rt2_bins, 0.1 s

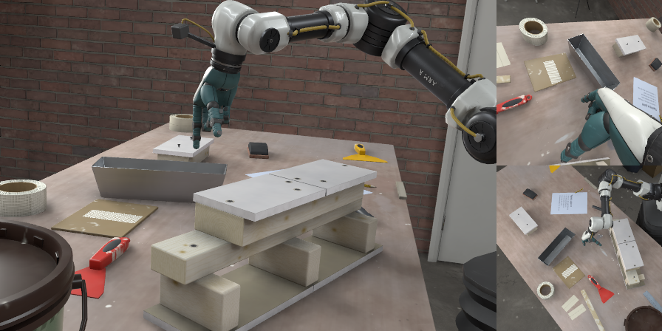R 429 -544 201, 19 37 -91, -13 -91 -40, 72, tips 15 -12 123, 15 106 124, 6 43 74, -10 40 66, -21 39 60. Camera 957 383 416, -54 -80 -24, -83 55 6

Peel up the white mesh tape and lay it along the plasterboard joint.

0 130 124 124 125 128 122 90 128 133 128 128 124 128 128 128 128 128 128 128 128 128 128
